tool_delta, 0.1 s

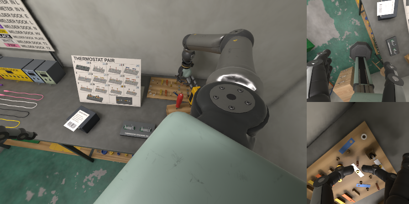R 217 641 674, 3 100 -1, 76 -3 -65, 16, tips 0 -18 129, 23 102 129, 0 16 131, -23 101 131. L -336 272 55, 0 100 0, 62 0 79, 126, tips 0 76 145, 23 -74 147, 0 -74 147, -23 -74 147. Base. Head -52 52. Camera 676, 0 79 61, 100 0 0

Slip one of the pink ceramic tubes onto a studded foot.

R499500501501499500499t500500500i500500500m500500500r500502498 L500500500500500500500 B500500500
